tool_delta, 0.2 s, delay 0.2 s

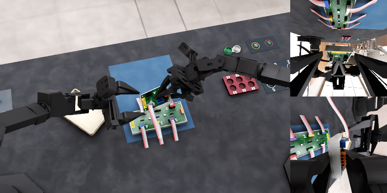R 81 805 425, -75 65 -15, -64 -76 -11, 16. L 17 821 406, 93 32 19, -20 0 98, 66. Camera 959, 4 89 46, 100 -4 0

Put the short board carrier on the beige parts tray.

R500500500500500500496 L502500514502499500499
